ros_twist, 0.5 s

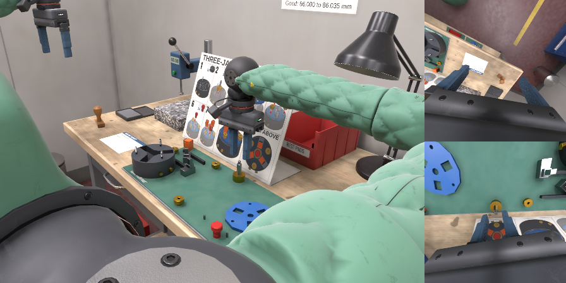R 722 131 94, 0 0 -100, 6 100 0, 30. L 587 713 316, 0 0 -100, 0 100 0, 110. Camera 11 -320 508, 72 55 -41, 61 -80 0

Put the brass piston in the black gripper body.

right_twist: {linear: {x: 0.002, y: 0.002, z: -0.086}, angular: {x: -0.01, y: 0.01, z: -0.02}}
right_gripper: {position: 0.030}
left_twist: {linear: {x: 0.000, y: 0.000, z: 0.000}, angular: {x: 0.00, y: 0.00, z: 0.00}}
left_gripper: {position: 0.110}
